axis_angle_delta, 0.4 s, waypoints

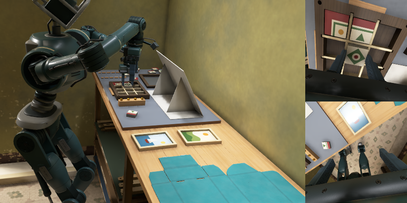R 398 -124 1175, 0 0 -100, 0 -100 0, 110. L 316 446 925, 0 0 -100, 94 35 0, 47. Base. Camera 508 -1411 1590, -1 92 -38, 100 5 8

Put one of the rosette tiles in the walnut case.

right position: 0.0 0.0 0.0
left position: 0.0 0.0 -1.0; gripper: 3.8
base: 0.0 0.0 0.0
